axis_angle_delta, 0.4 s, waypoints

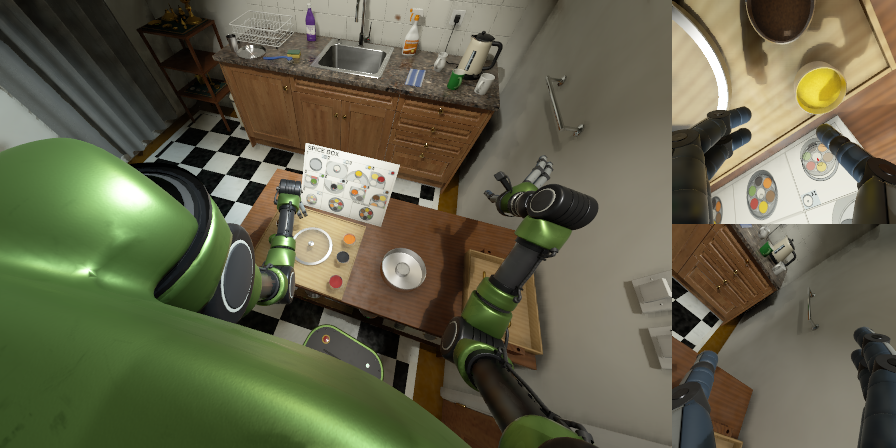R 719 -195 1251, 96 -3 -29, 24 -45 86, 126, tips 0 -75 146, 12 74 147, -12 74 147. L 531 469 882, 10 -8 -99, 59 81 -1, 62, tips 0 40 145, 12 -39 146, -12 -39 147. Base. Camera 94 34 1729, 45 25 -86, 49 -87 0

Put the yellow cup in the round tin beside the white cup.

right position: 0.0 0.0 0.0; rotation: -0.13 0.69 0.72 0.8; thumb: 0.0 0.0 0.0; index: 0.0 0.0 0.0; middle: 0.0 0.0 0.0
left position: 0.2 4.7 -0.8; rotation: 0.03 -0.15 0.99 2.7; gripper: 6.2; thumb: 0.0 0.0 0.0; index: 0.0 0.0 0.0; middle: 0.0 0.0 0.0
base: 0.0 0.0 0.0
